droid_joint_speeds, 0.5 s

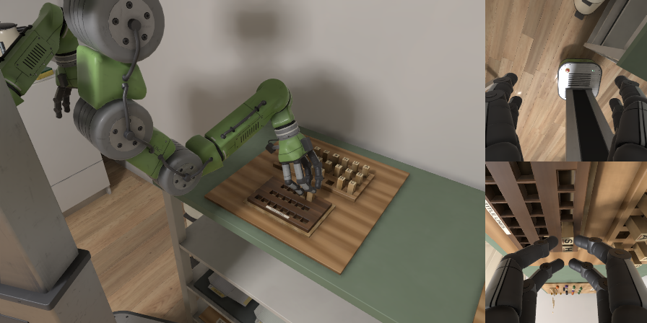R joints 34 -14 36 85 106 126 120, 328 -507 68, -21 -44 -87, 91 -42 0, 20, tips 18 -18 147, 18 19 147, -18 11 146, -18 -11 146. L joints -10 -56 95 79 108 162 -152, 359 147 192, 0 0 -100, 0 -100 0, 126, tips 18 74 147, 18 -74 147, -18 -74 147, -18 74 147. Torso joints 792. Base. Camera -405 -518 665, 79 21 -58, 24 -97 -2

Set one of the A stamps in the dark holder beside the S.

[-0.05, 0.34, 0.00, -0.29, -0.08, 0.11, -0.06, 0.85, 0.000, 0.002, 0.001, 0.000, -0.007, 0.001, 0.000, 0.002, 0.000, 0.000, -0.002, 0.000, 0.00, 0.00, 0.00, 0.00, 0.00, 0.00, 0.00, 0.00, 0.000, 0.000, 0.000, 0.000, 0.000, 0.000, 0.000, 0.000, 0.000, 0.000, 0.000, 0.000, 0.000, 0.000, 0.000, 0.000]
